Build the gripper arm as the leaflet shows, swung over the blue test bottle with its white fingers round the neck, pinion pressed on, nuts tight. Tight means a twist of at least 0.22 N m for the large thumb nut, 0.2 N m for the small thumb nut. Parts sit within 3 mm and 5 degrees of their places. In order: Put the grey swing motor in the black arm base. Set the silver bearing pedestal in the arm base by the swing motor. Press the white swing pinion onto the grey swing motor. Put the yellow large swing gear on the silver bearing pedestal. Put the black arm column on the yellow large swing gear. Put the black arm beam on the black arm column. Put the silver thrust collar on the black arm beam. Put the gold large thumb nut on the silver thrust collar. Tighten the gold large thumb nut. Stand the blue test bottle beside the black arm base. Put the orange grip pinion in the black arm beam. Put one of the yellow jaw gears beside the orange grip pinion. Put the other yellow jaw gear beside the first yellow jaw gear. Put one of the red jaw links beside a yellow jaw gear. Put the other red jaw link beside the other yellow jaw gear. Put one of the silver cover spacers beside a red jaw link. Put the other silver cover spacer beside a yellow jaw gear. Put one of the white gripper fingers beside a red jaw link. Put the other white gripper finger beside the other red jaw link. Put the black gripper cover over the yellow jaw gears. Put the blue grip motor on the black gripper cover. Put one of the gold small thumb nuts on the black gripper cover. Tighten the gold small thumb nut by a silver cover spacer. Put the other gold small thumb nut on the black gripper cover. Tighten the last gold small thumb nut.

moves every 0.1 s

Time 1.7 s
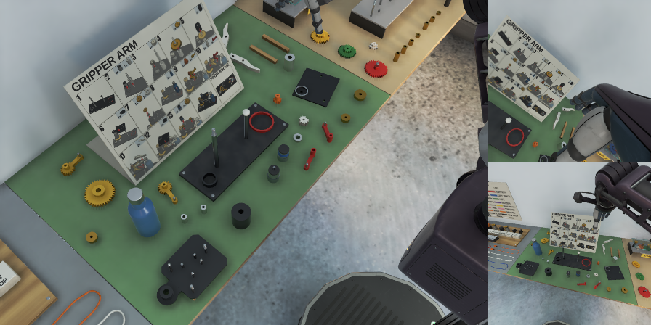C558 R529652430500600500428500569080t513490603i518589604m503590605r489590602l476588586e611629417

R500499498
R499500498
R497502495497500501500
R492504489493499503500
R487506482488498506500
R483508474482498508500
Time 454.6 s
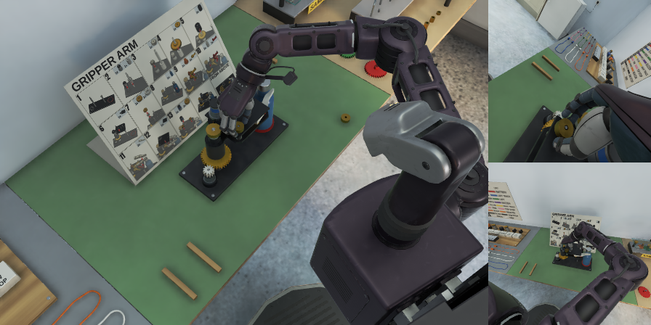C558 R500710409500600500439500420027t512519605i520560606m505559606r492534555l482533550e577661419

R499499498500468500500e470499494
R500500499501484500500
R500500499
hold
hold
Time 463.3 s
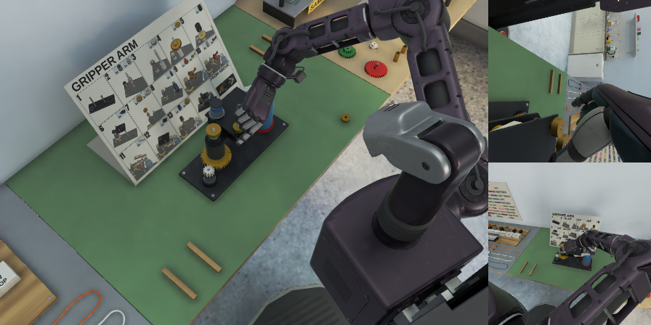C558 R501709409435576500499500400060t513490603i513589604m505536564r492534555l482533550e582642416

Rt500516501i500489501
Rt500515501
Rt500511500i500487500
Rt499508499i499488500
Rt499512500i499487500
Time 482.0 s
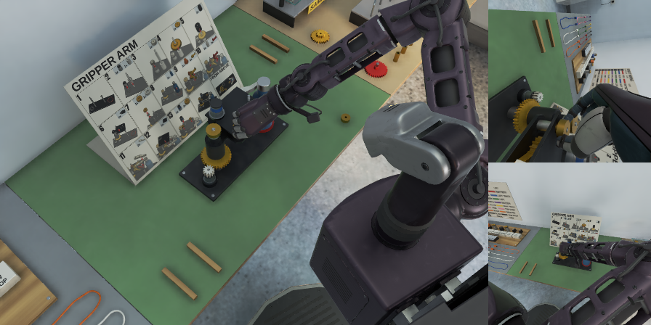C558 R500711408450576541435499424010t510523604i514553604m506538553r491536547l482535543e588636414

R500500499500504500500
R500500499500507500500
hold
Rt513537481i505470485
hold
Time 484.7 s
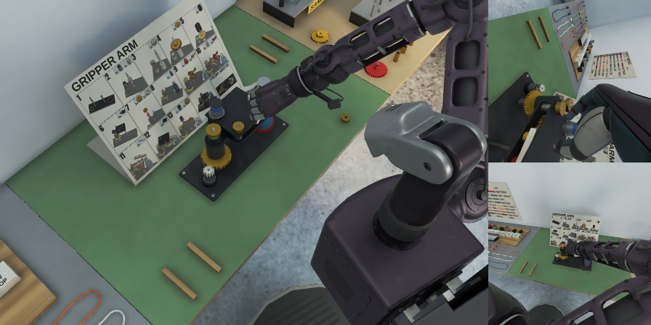C558 R512703414460581543425499434018t512517604i512561605m506536562r491534555l482532550e598626409

R510500504498503497500e511501499
R511500506499504497500e513504500
R512500507499504497500e515504500
R513499508498504498500e515505500
R513499506498504498500e515504499
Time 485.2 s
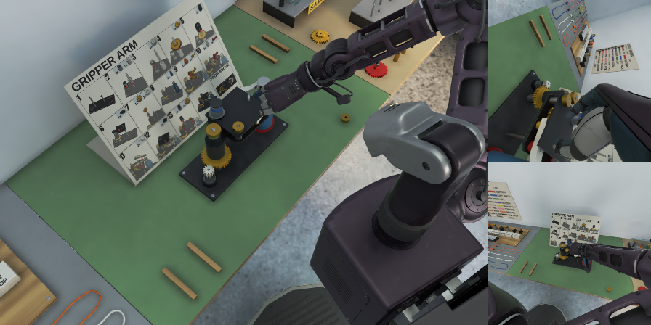C558 R518703418466584543421499438018t512517604i512561605m506536562r491534555l482532550e604628409

R522499511495507496500
R534499519492512494500
R543499523489514493500e543521494
R545499524488515493500e545529493
R545499525488516494500e542533492
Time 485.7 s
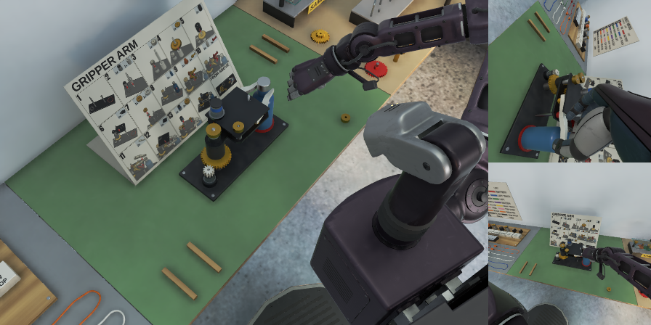C558 R537703427482592534410499456018t512517604i512561605m506536562r491534556l482532550e623637406

R544499525487517494500e536532491
R544500525487516495500e530531490
R545500526487515495500e525530490
R545506525488515496500e520527491
R542514523489514497500e515525493
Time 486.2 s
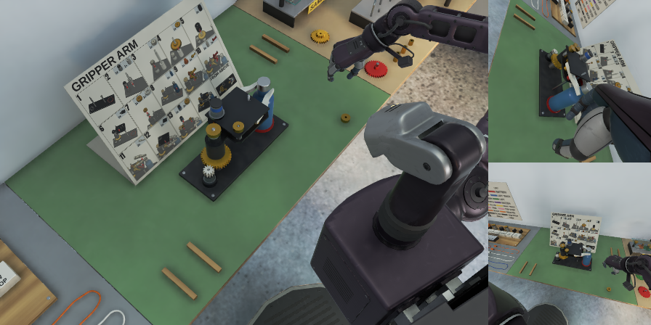C558 R562704440497599514401499484018t512517604i512561605m506536562r491534556l482532550e638653401

R531528518490512498500e508522497
R519541511491510499500
R509548506494508499500
R503549502497505499500
R500545500
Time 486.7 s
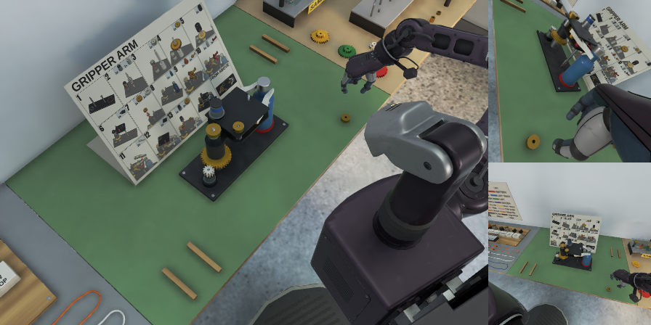C558 R572726446500600500400500500018t512517604i512561605m506536562r491534556l482532550e638662402

R499538499
R499530499
R500522499
R499513498
hold
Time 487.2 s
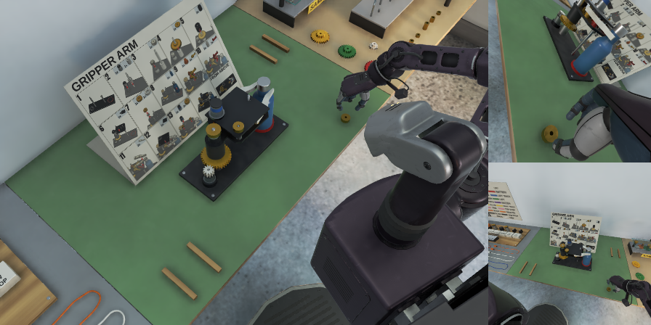C558 R572741446500600500400500501018t512517604i512561605m506536562r491534556l482532550e635667405

hold
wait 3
Rt500498501i501503501m499500503
Rt500491502i500511502m499500514
Rt500481501i503517501m498519535
Rt500477499i505521499m499538538
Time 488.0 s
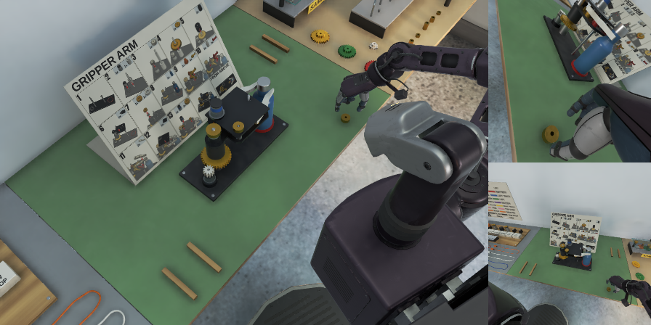C558 R572741446500600500400500501033t512508606i513572607m504537579r491534556l482532550e635667405

Rt500481497i504516498m499546527
Ri505510498m502535510
Rm502521501
hold
hold
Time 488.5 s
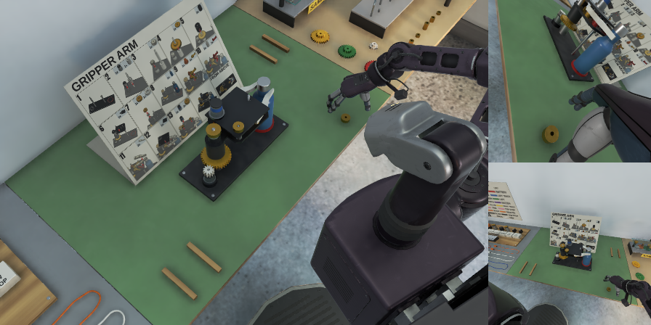C558 R572741446500600500400500501080t512490603i520589605m505589605r491534556l482532550e635667405

Rt500505501i500497501m500497500
Rt500516501i500488501m500488500
Rm500488500
Rt500512500i500490499m500488500
Rt500512500i500491499m500488500
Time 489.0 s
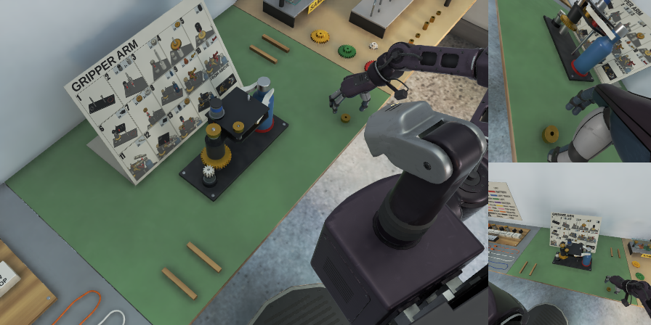C558 R572741446500600500400500501056t512506604i520575605m505575605r491534556l482532550e635667405

Rt500507500i500489500m500488500
Rt500507500i500494500m500495500
Rt500503500i500495500m500495500
Rt501506499m500497499
Rt500501500m500498500
Rt501508499i500496500m500496499r500500499
Rt500498500i500499500m500500501r501500500
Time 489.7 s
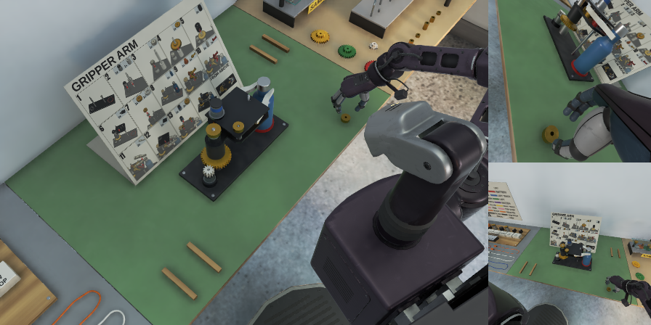C558 R572741446500600500400500501032t513519604i520563605m505563605r491534555l482532550e635667405

hold
Rm500501500
hold
R500500500r499500500
R499506499
R499514498
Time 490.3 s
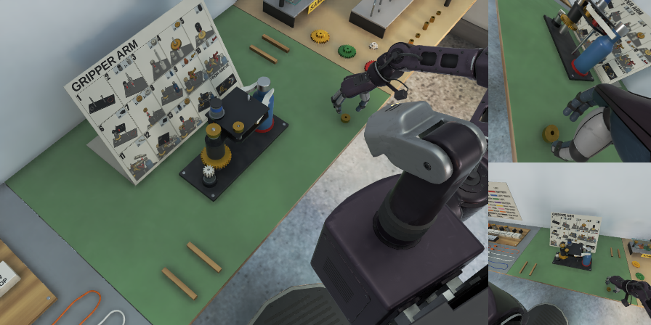C558 R572742446500600500400500501036t513515604i520564605m505564605r492534555l482532550e635667405

R499518499
R499517499
R499514499
R499510499
R499506499
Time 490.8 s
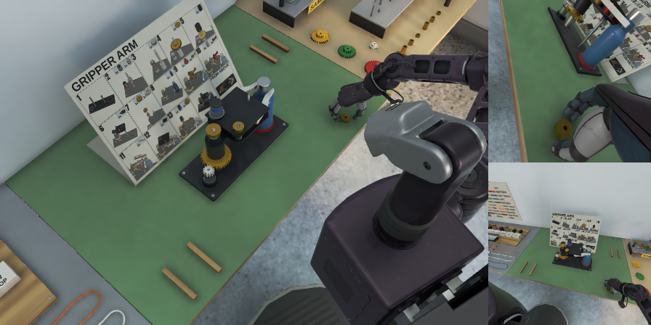C558 R572750445500600500400500501036t513515604i520564605m505564605r491534555l482532550e633671406

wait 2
R500499499
hold
Rt500505500i500495500m500496500
hold
Ri500495500m500496500
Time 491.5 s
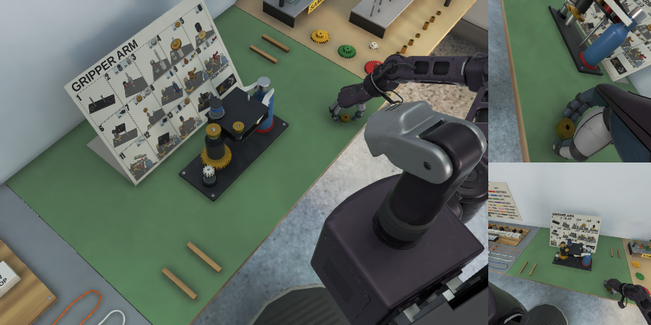C558 R572751445500600500400500501030t513518604i520560605m505561605r491534555l482532550e632671406

Rt500503500i500495500m500496500
Rt500503500i500495500m500496500
Ri500495500m500496500
Rt500503500i500495500m500496500
Rt500499500i500499500m500496500
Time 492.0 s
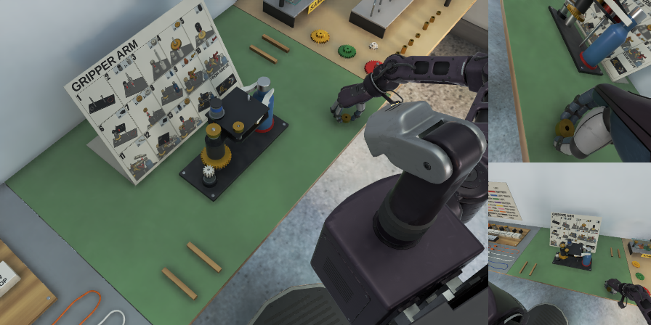C558 R572751445500600500400500501021t513521604i520554606m505556605r491534555l482532550e632671406

Rt500501500i500499500m500499500
Rt501511497i499495498m500496498r500500499l500501499
Rt502520494i499490497m500493497r500500497l501500498
Rt501517495i499492497m500494497l501500498
Ri499491497m499493497l501500498
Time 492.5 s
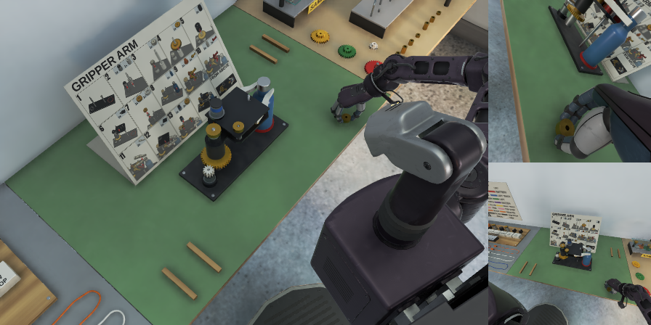C558 R572751445500600500400500501018t513522604i520553605m506554605r491534553l482533548e632671406

R499494499r500500498l501500498
R499482499r500500498
R499469499r500500498l500500498
R500457499
R499451499t502516496r500500498l500500498
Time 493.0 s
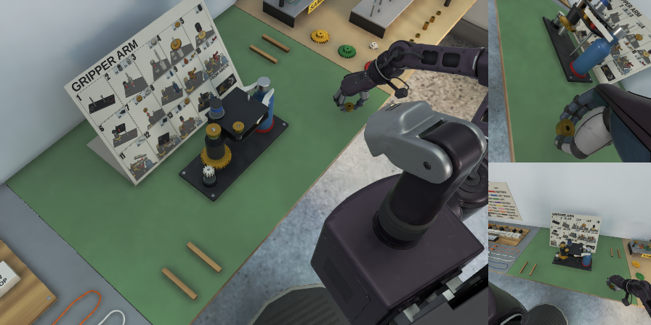C558 R572736445500600501400500501018t512523604i521552605m505554605r492534550l482533545e636667404

R499447499t503518495i498490497m500492497r500501498l500501498e510483491
R499445499499499500500t503520494i497489497m500491497r500501498e508482492
R496444498499496500500t503522492i497488496m500490496r500501498
R489449496499493500500l500501499
R475456494500491500500r500501499
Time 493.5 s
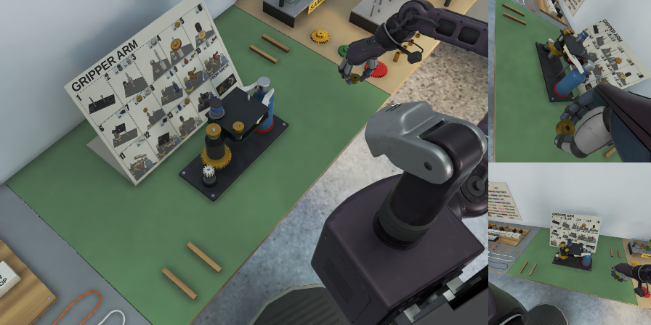C558 R569708445500600500400500494017t513523604i520553605m505554605r492535548l482534543e639658401

R461467491500490500500
R451482489500489500500
R447494488500488499500
R446499487500488500500
R445500486500488500500
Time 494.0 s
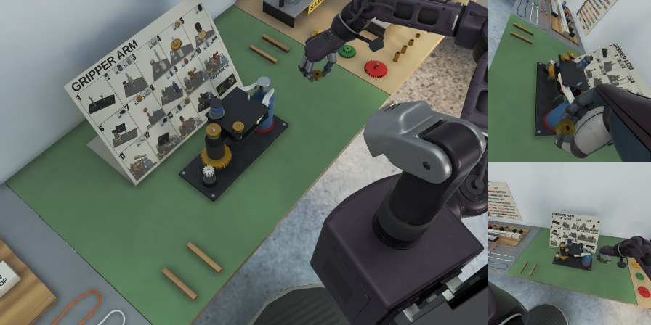C558 R542702439500600500404501473017t513523604i520553606m505554605r492535547l482535543e622651411

R445499486500488500500e453493516
R447499487500488500500e452494513
R448499487500489501500
R450500487500491501500
R455501488500493501500
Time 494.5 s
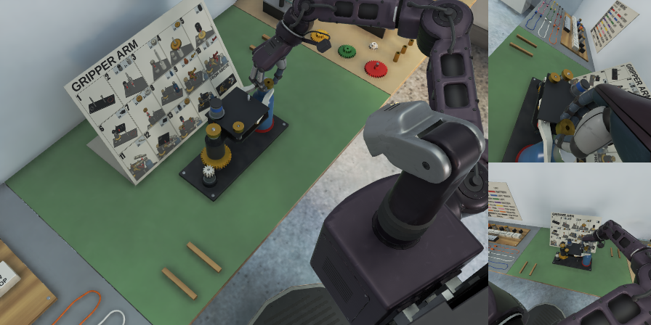C558 R515702433501600500411500454017t513523604i520553606m505554605r492535547l482535543e595649418

R465503491501495500500
R477507493501497500500
R486508495
hold
R499501499
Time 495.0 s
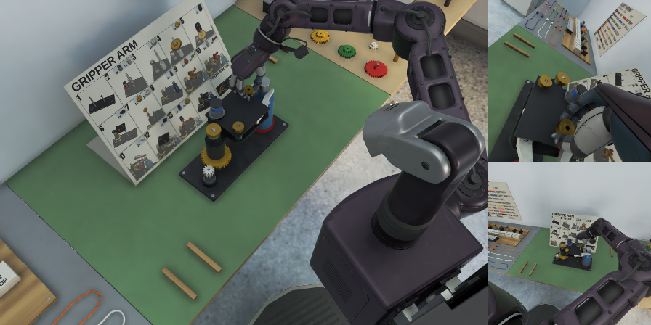C558 R506705431501600500413501451017t513523604i520553606m505554605r492535547l482535543e584651419

hold
hold
R500500499497500500500
R500501500495500500500
R500502500496500500500
R500503500
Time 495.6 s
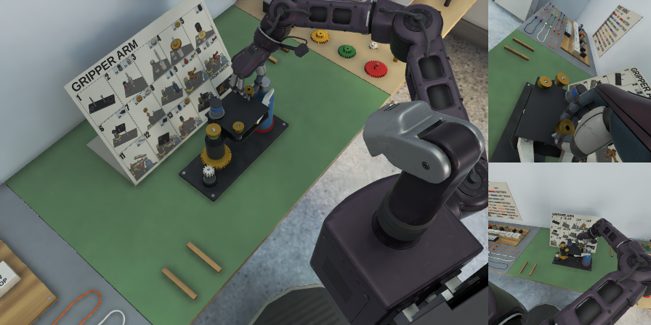C558 R506706431501600495413498451017t513523604i520553606m505554605r492535547l482535543e584653419

Rt501521493i498487495r500501499
hold
hold
R499500498
hold
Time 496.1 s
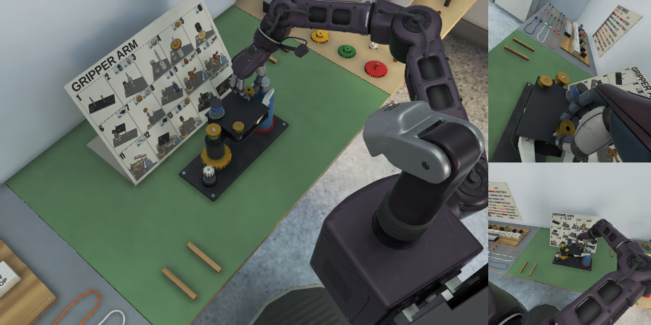C558 R506706431501600495413498451017t511523604i519552605m505554605r492536547l482535543e583654419

R500501498
R500502498t504522492
hold
R500501499
R500502499
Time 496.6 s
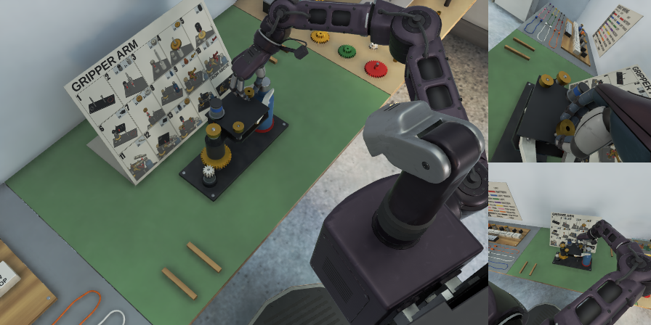C558 R506707431501600495413498451017t512523604i519552605m505554605r492536547l482535543e583654419

R500502499
hold
hold
hold
R499502498
R499504498
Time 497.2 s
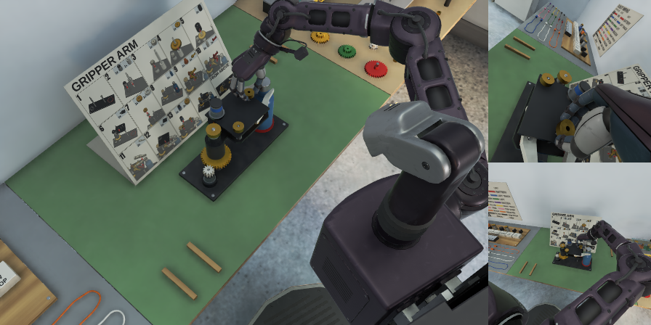C558 R506708431501600495413498451017t512523604i519552605m505554605r492536547l482535543e583655419

R500504498
R500502498501500499500
R500501498
hold
hold
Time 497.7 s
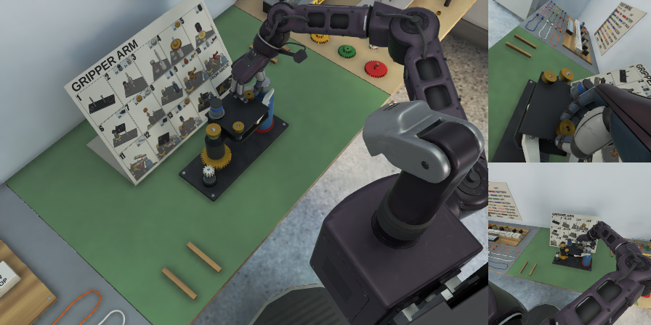C558 R506710431501600496413499451017t512523604i519552605m505554605r492536547l482535543e583655419

R500499498500507500500t504518494i499490497m500491497
R500499498500516500500
R500499498500526500500t504514496i499492497m500494497
R500499499500533500500m500493497
R500499498500534500500
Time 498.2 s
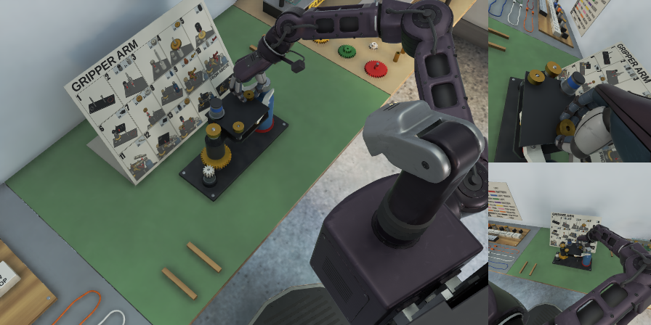C558 R506710431500600495401499483018t512523604i520552605m505555605r492536547l482535543e588649418

R500499498500532500500e495458487
R499499496500529500500e477445478
R500499498500521500500t504513497i499492498m501494498e475455478
R501498500500510500500
hold
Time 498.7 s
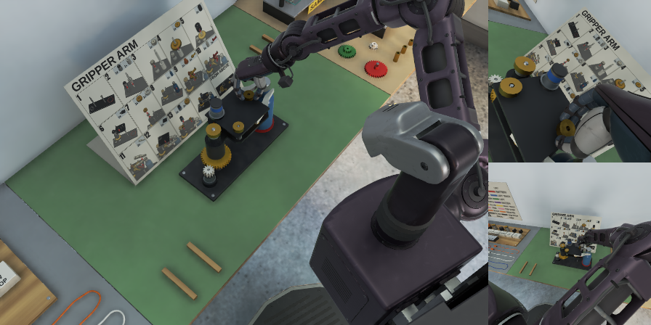C558 R505710431498600495403499525018t511523604i520552605m505555605r492536547l482535543e581629411

hold
R500499498t504512497i498492497
Rt502508498i498495498m499495498
Rt500502500i500499500m500499500
Rt500499500i501501500m500502500
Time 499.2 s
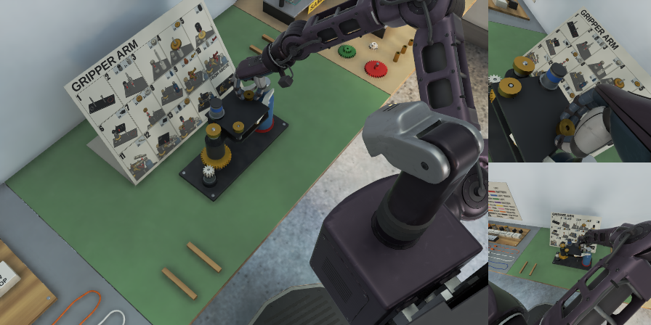C558 R506710431498600495403499525020t512522604i520554606m505556605r492536547l482535543e581629410

Rt500497500i501503500m501504500
Rt501494500i500508500m500506500r500500501l500500501
Rt501494500i499508500m500506500r500499503l500500502
Rt500497500i499505500m500502500l500499502
Rr500498505l501498505
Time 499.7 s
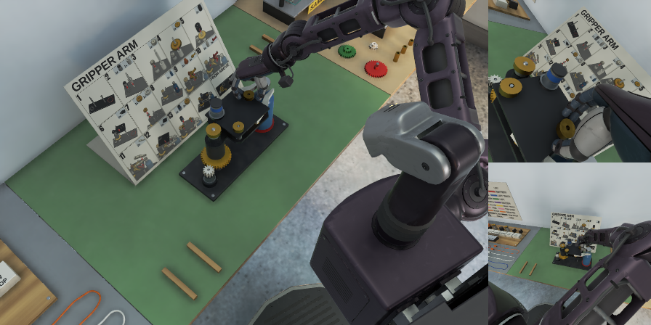C558 R506710431498600495403499525033t512516604i520562606m506562605r492535549l482534545e581629410

Rm500499500r500500504l500499502
Rr500500503l500500502
Rr500500502l500500501
hold
Rr500500502l500500501
R500498499r500500501l500500501
R500491499500499500500r500499501l501500502
